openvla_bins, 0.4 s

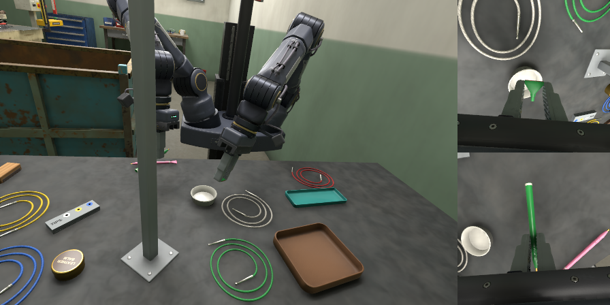R -191 2 645, -7 95 30, -86 -21 46, 8. L -17 58 606, -42 88 20, -41 1 -91, 25. Camera 428, 13 -87 -47

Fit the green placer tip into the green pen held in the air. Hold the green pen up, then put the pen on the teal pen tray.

186 122 140 116 65 77 0 152 124 122 69 171 163 0
